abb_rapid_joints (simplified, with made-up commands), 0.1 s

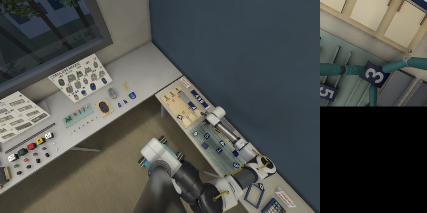R joints 69 32 -101 107 63 -74 94, 505 -61 8, 4 0 -100, 97 -22 3, 36, tips 0 -23 166, 22 11 167, -23 12 167. Torso joints 454. Base. Camera 20 32 1145, 26 25 -93, 69 -72 0
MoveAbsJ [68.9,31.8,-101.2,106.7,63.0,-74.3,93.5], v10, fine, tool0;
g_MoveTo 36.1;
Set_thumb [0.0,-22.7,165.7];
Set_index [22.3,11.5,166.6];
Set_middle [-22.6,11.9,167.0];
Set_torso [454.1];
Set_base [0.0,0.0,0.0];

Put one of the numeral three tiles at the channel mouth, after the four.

MoveAbsJ [71.7,29.5,-104.8,105.5,64.2,-71.4,69.3], v150, fine, tool0;
g_MoveTo 21.1;
Set_thumb [0.0,-21.8,165.3];
Set_index [17.9,10.5,165.2];
Set_middle [-19.0,10.8,165.5];
Set_base [0.0,-0.1,0.0];
